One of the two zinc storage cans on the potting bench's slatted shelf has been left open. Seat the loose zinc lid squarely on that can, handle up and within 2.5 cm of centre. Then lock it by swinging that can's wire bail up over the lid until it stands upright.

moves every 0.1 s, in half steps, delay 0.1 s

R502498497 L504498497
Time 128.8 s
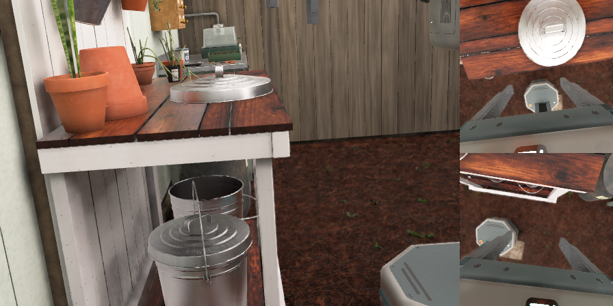C515 R583509761500600500502500600128e659468788 L532492627500600500502500600128e570437551

R491500488501496503500
R473504471500488509494
R446508449500478516500
R426514428499468522496
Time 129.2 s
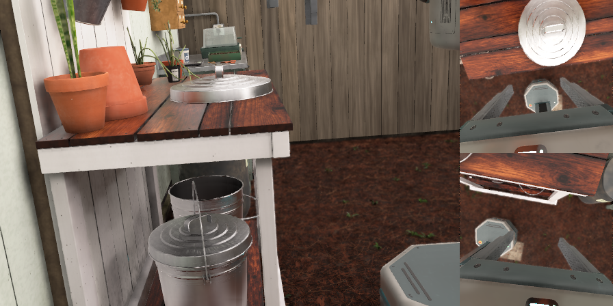C515 R579510758497600500497500600122e658466788 L532492627500600500502500600128e570437551

R410516415497462526500e451474489
R405518408494460527496e445480487
R403518404493458528500
R404516402490458529496
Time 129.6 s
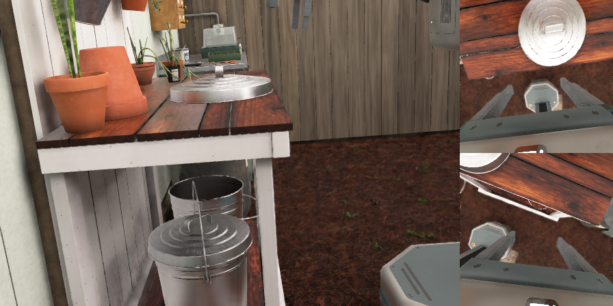C515 R564513744484599496476500597114e649461786 L532492627500600500502500600128e570437551

R405516400489458528500
R406514399489458528496 L502498497
R407514397487458527500
R408512395485458526496e435488477
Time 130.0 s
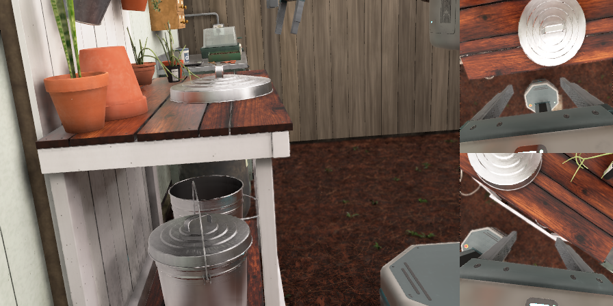C515 R547516727471594483451500587102e640458783 L532492627500600500502500600128e570437551

R409512393484458525500e434486474
R411512393482458524496
R413512394482458524500
R415510395480458523496
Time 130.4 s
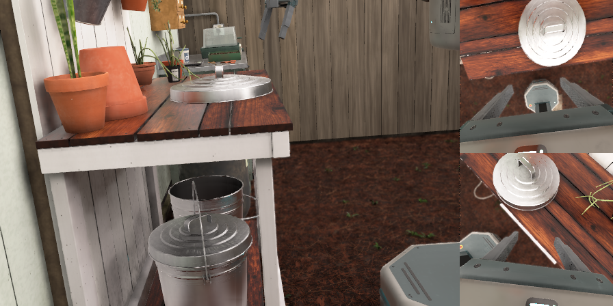C515 R534518712466589469434501575098e629457779 L532492627500600500502500600128e570437551

R416510393478458522500
R416510393477460521496e415522459
R418508392476460518500
R419506390476460518496
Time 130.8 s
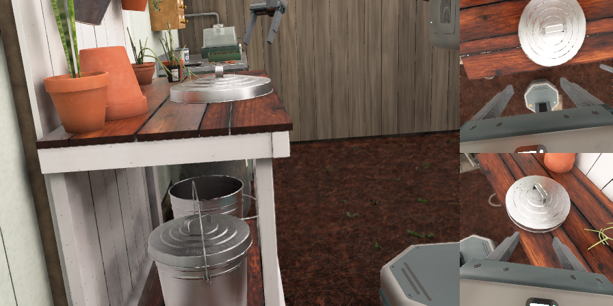C515 R520520695466580451418501557090e616459773 L532492627500600500502500600128e570437551

R422506390474460518500
R425508389473460515496
R427508390473460512500e396568423
R428506388473458512496e396570412
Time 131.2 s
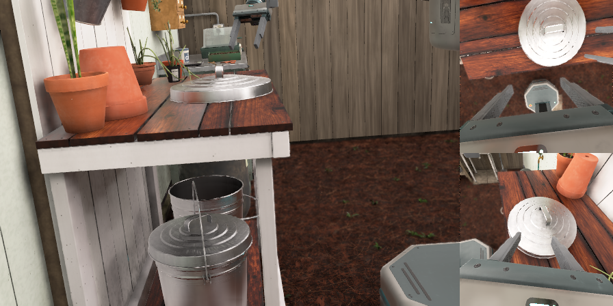C515 R507522677474570433407501537082e600469763 L532492627500600500502500600128e570437551

R429504389472458509500
R432504388472460509500
R441504398474464506500e405584375
R451504412476470505497e417578378
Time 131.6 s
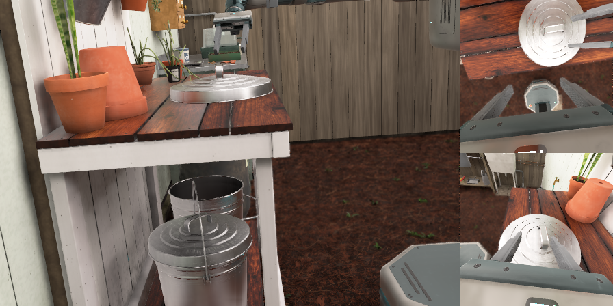C515 R496523660489558419401501514078e583480746 L532492627500600500502500600128e570437551

R466502435482478504500e435564395
R478500453487484502500
R489498471
hold
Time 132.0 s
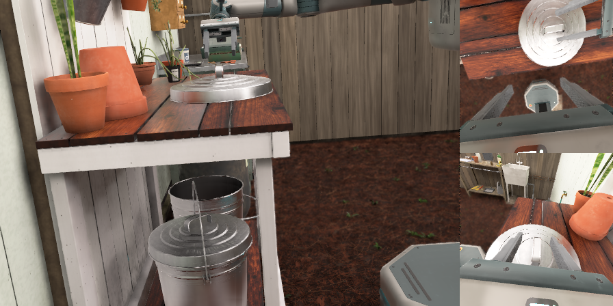C515 R490523651498550414400500503075e575488732 L532492627500600500502500600128e570437551

hold
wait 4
R504496497
hold
hold
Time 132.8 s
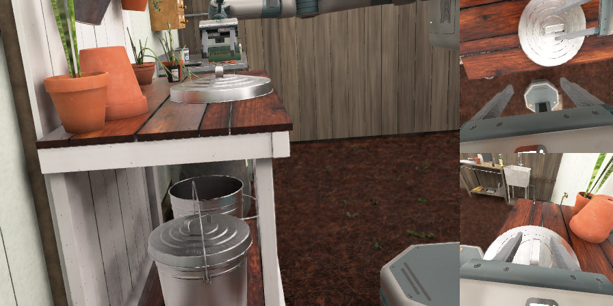C515 R490523651498550414400500503075e575488731 L532492627500600500502500600128e570437551

R504496497
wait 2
R505510491500498500494
R504526484500498500483e494530478
R505546475e491542472
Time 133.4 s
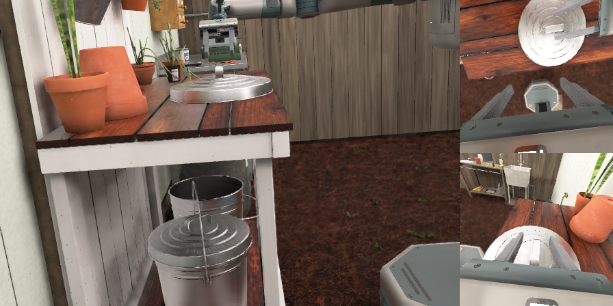C515 R490525650498550414400500502058e574489730 L532492627500600500502500600128e570437551

R502556471500500500494
R502554471
R503544474
R504532481
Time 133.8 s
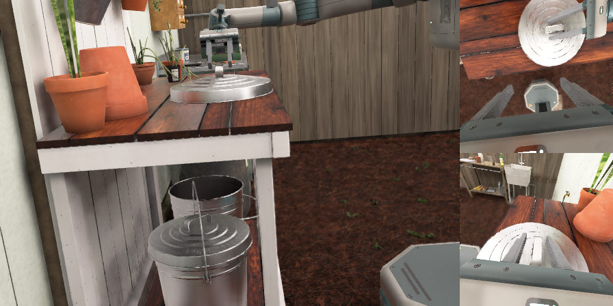C515 R490534645499550413400500502052e574496728 L532492627500600500502500600128e570437551

R502520488
R502512492
R503506495500498500497
R504500497500498500497
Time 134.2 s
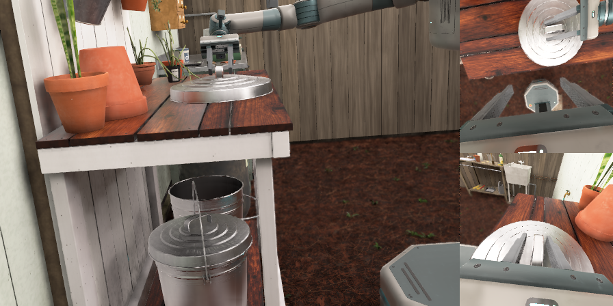C515 R490537644499550413400500502049e573498726 L532492627500600500502500600128e570437551

R504498497500500500460
R504496497500500500460
R504496497500500500476
hold
hold
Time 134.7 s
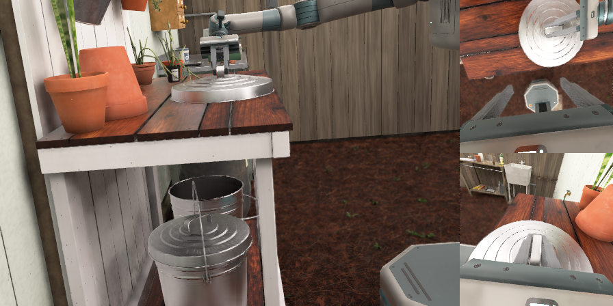C515 R490537644499550413400500502025e573498726 L532492627500600500502500600128e570437551

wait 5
R509478500
R517460507
R534444521
R555440538e535470572
R578444558499502502500
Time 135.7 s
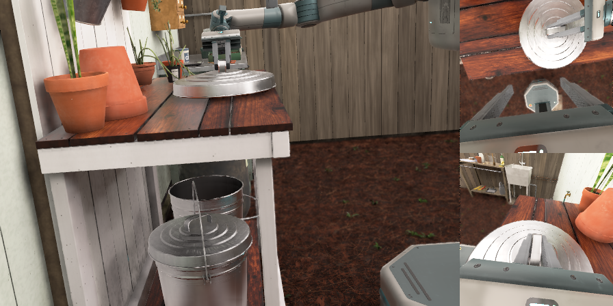C515 R494531647499550413400501502025e576495733 L532492626500600500502500600128e570437551

R597452573
R610464582500502500500
R617474586
R621484587500502500500e599492609
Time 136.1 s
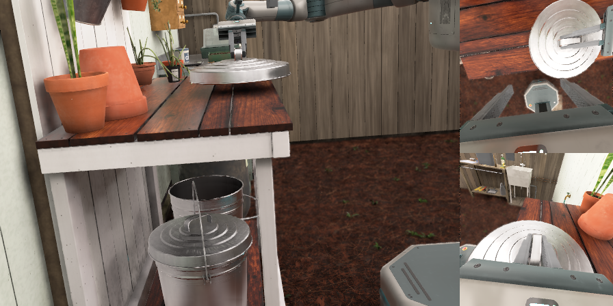C515 R512524661497550413400500504025e590492753 L532492627500600500502500600128e570437551

R623490583500502500500e608494602
R625494580500504500500e613492596
R628498574500506500500e621490591
R632502572500508500500
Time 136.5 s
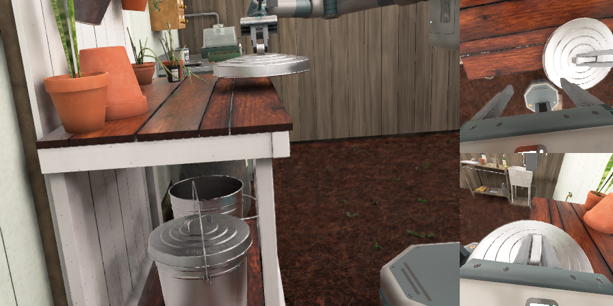C515 R532524674494550413400500507025e609491770 L532492627500600500502500600128e570437551

R632506567500508500500
R635506562501510498500
R635508558501510498500
R637510554501512498500
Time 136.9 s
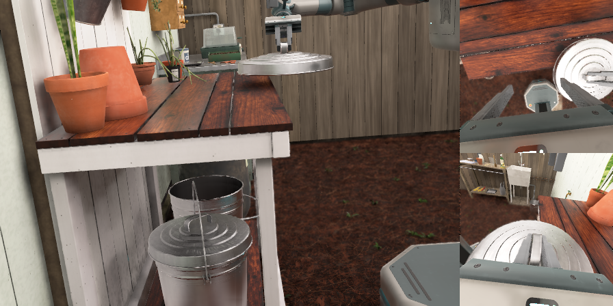C515 R550525683489550414401500513025e633489783 L532492627500600500502500600128e570437551

R636510552500512500500
R635512549500514500500
R633512545500514500500
R616512538501512498500
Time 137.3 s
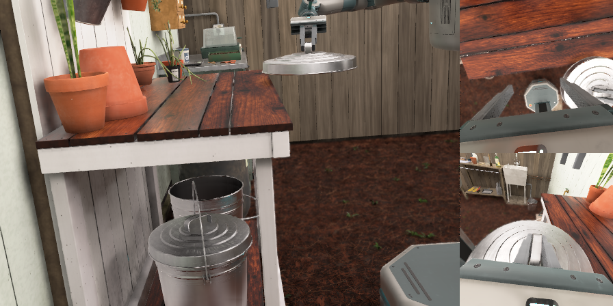C515 R572528692482549415402500521025e659484789 L532492627500600500502500600128e570437551

R592508529503510499500
R557504516
R530500508
hold
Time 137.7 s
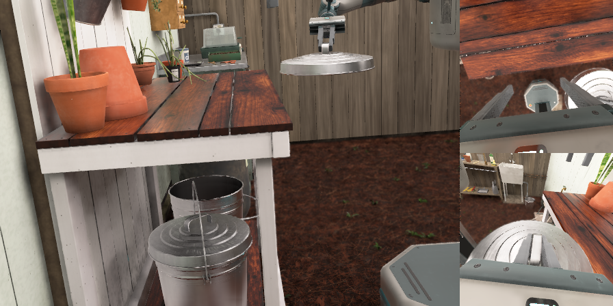C515 R584529695478550416403500525025e673479790 L532492626500600500502500600128e570437551

hold
R504496497500500500500
R504496497
R504498497 L504500497
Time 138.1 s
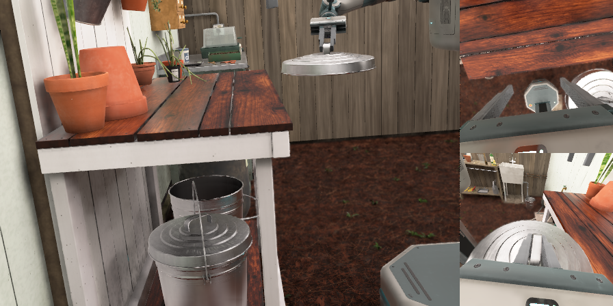C515 R584529696478550416403500525025e673479790 L532492627500600500502500600128e570437551

R503506499e495510502 L504508497
R503518499e497522501 L502518497e498522503
R501530498e497538501 L502532497e498534503
R501542498e497546501 L502544497e498546503
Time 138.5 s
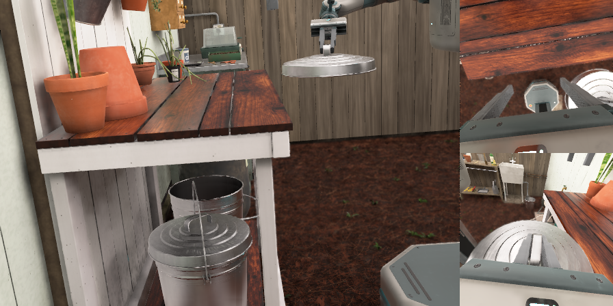C515 R584532696478550416403500525025e673481790 L532494627500600500502500600128e569440551

R502552497e496552500 L504556497e496556503
R504558497e496554500 L504560497e496560503
R504556497e496554500 L504558497e498560503
R503554499e497558501 L504556497e498560503
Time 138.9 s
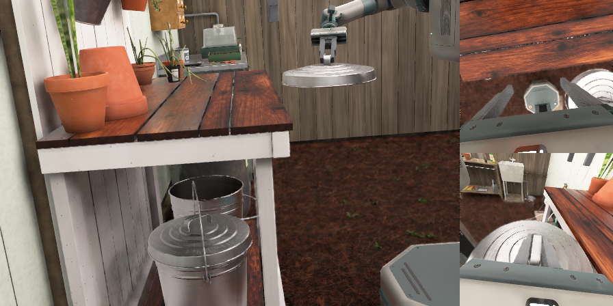C515 R584542696478550416403500525025e673490790 L532504627500600500502500600128e569449551

R503554499e497558501 L504556497e497560505
R503550499e497556501 L504552497e497558505
R501546498e497554501 L502550497e499554506
R501548498e497554501 L502550497e500556504
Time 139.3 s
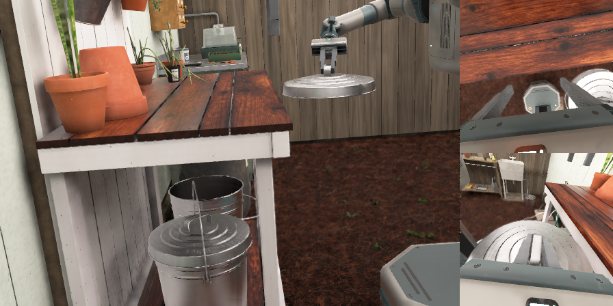C515 R584551696478550416403500525025e673499790 L532513627500600500502500600128e569458551

R501550498e497556501 L502552497e500558504
R503554499e497558501 L503556499e499560506
R503554499e497560501 L503556499e497560505
R503552499e497556501 L503554499e497558505
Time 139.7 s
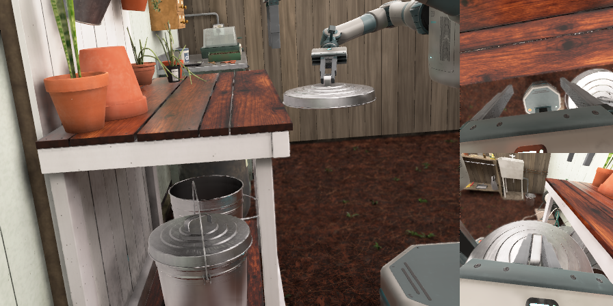C515 R584560696478550416403500525025e673508790 L532522627500600500502500600128e569467551

R503548499e497554501 L504550497e498554503
R502544497e497550501 L502546497e500552504
R502548497e497552501 L502550497e500554504
R504550497e497556501 L502552497e498558503
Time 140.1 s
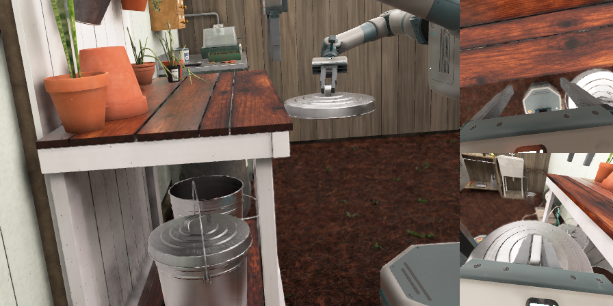C515 R584569696478550416403500525025e673516790 L532531627500600500502500600128e569475551

R503550499e497556501 L504552497e498556503
R503544499e498552499 L503548499e500554504
R503548499e497554501 L504550497e500556504
R503550499e497558501 L502552497e500558504
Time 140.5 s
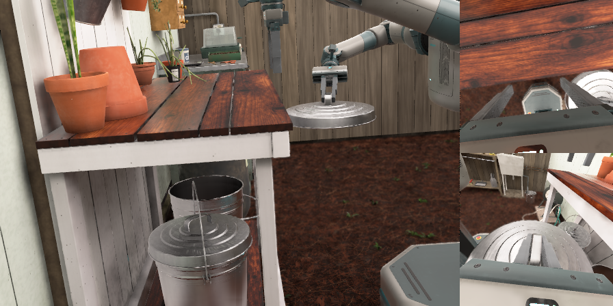C515 R584578696478550416403500525025e673525790 L532540627500600500502500600128e569484551

R501546498e498558499 L502548497e500556504
R501536498e500552500 L501538498e501548507
R501524498e498538499 L503524499e501534507
hold
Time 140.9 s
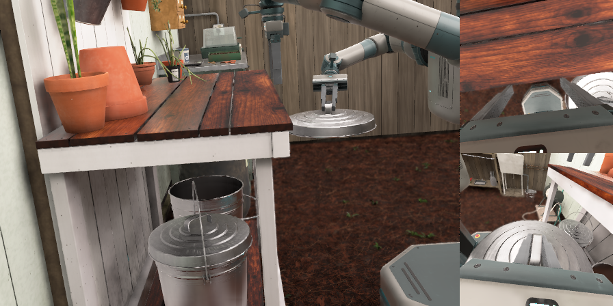C515 R584585696478550416403500525025e673533790 L532547627500600500502500600128e569492551

hold
hold
hold
R486520504500504500500
R467546509500508500500
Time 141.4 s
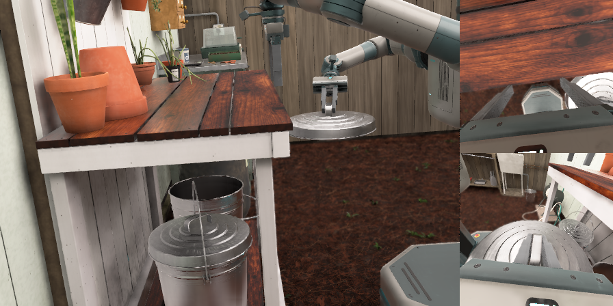C515 R583586696478550416403500525025e673534790 L532547627500600500502500600128e570492551

R445576517500514500500
R427596523500518500500
R415606528503520499500
R409610531503522499500
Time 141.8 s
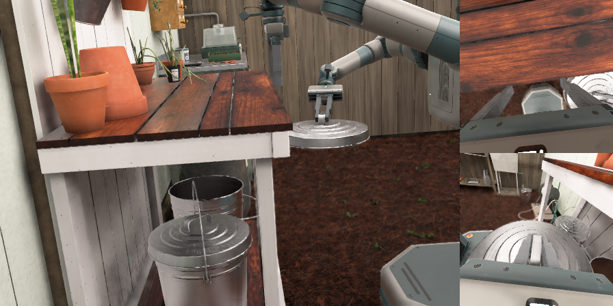C515 R574597698472549418405500532025e665539790 L532547627500600500502500600128e570492551

R402608535503524499500
R399602537502526501500
R392596540502526501500
R388588545503528499500
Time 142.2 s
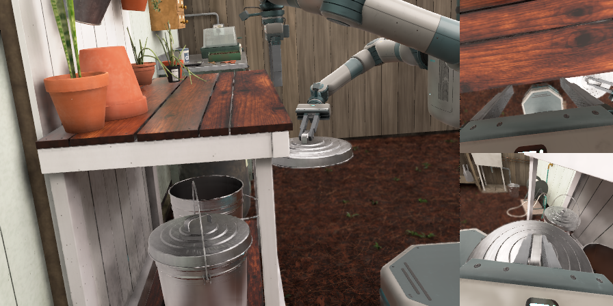C515 R558615704462549422410500544025e653546788 L532547627500600500502500600128e570492551

R380578550503528499500
R376566554500530500500e437572474
R369552557500530500500e442580469
R365540560500532500500e445578467
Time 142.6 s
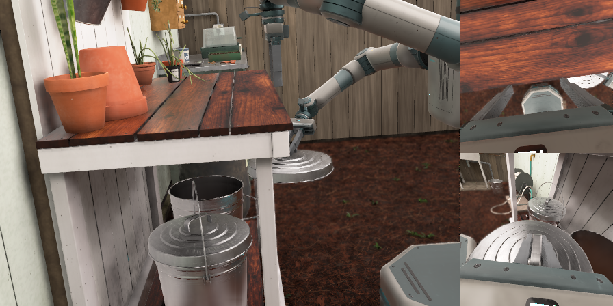C515 R539628712451550429418500557025e643557784 L532547627500600500502500600128e570492551

R362528562502534501500e437564465
R358520560502536501500e432554462
R356516556502540501500
R353512553500542500500
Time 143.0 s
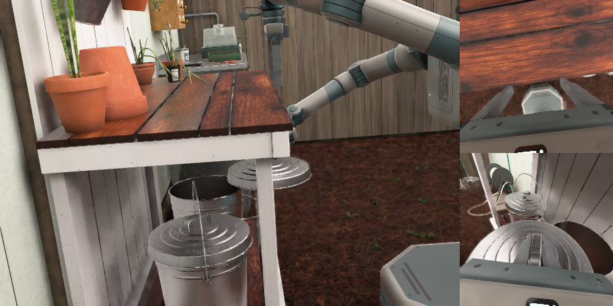C515 R513635723437550441432500573025e633567778 L532547627500600500502500600128e570492551

R350508546500544500500
R349504539500546500500
R350502530500550500500
R349498523502550501500
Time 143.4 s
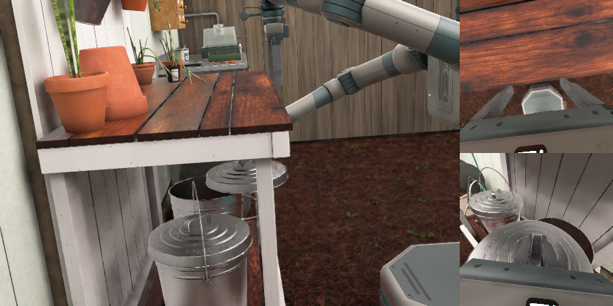C515 R492638729426551456449501586025e618570770 L532547627500600500502500600128e570492551

R350496518501548503500
R351492517501544503500
R369490513501536503500
R391490510502526501500
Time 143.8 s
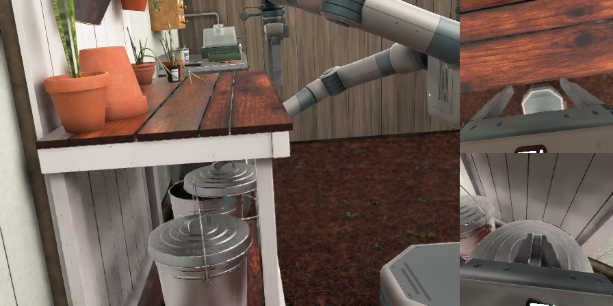C515 R466641732416550478475501597025e597566756 L532547627500600500502500600128e570492551

R423490507
R450492504e459530438 L504498497
R474494501e477524459
hold
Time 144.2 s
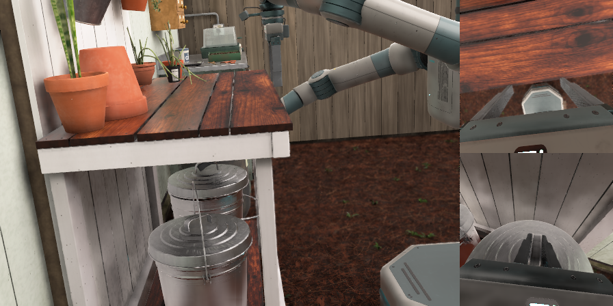C515 R456641734415551483481500598025e589569745 L532547627500600500502500600128e570492551

hold
hold
hold
hold
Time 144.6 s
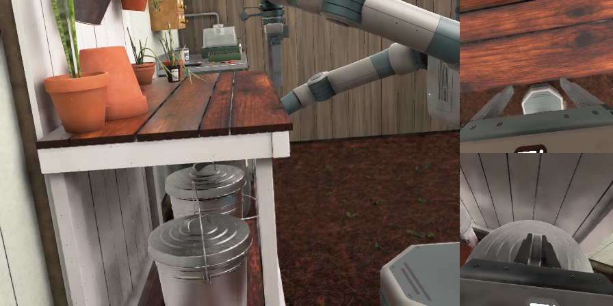C515 R454641734415550484481500598025e589569745 L532547627500600500502500600128e570492551

hold
hold
R503490499
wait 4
R504496497
R502502497
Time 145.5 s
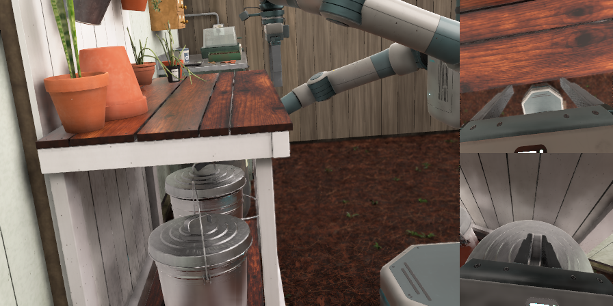C515 R454640734415550484481500598025e589569745 L532547627500600500502500600128e570492551

R502506497
R502508497
R504508497
R504508497
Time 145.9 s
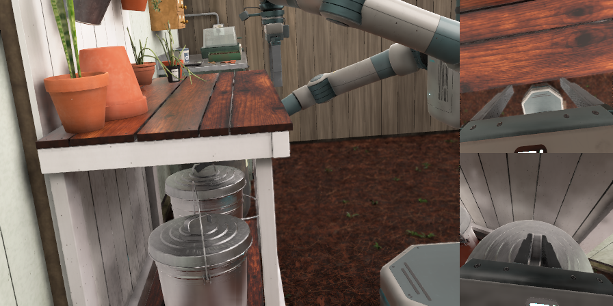C515 R454643734415550484481500598025e589572743 L532547627500600500502500600128e570492551

R505510496
R504508497
R503508499
R503508499500502500500
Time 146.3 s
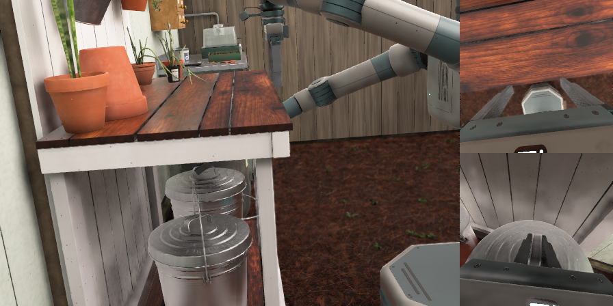C515 R454645734415550484481500598025e589575742 L532547627500600500502500600128e570492551

R504508497
R504508497
R504508497
R504510497
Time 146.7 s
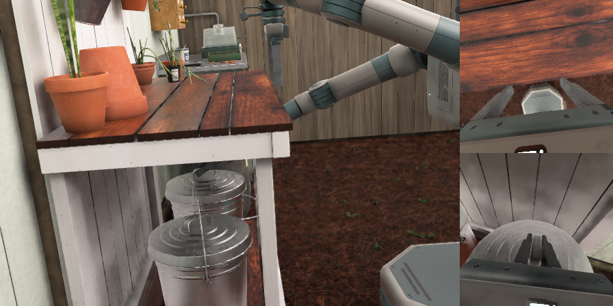C515 R454648734415550484482500598025e589577740 L532547627500600500502500600128e570492551

R504508497
R503506499
R504508497
R504508497
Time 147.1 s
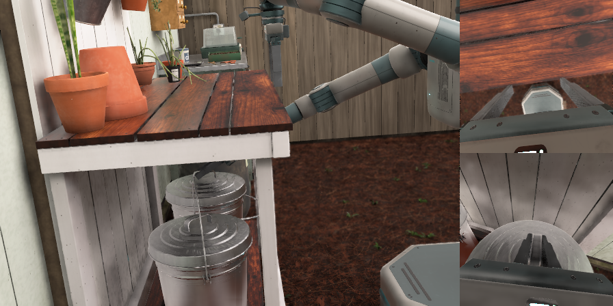C515 R454650734415550484482500598025e589580737 L532547627500600500502500600128e570492551

R504508497
R505508498
R505492498
hold
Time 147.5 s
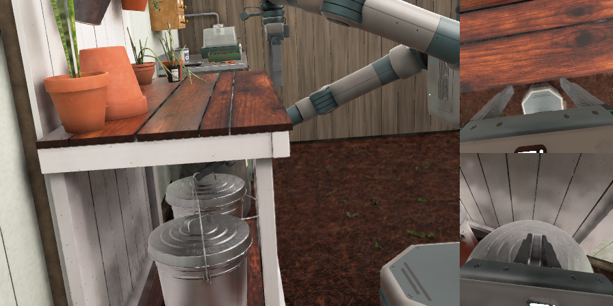C515 R454651733415550484482500598025e589582736 L532547626500600500502500600128e570492551

hold
hold
hold
hold
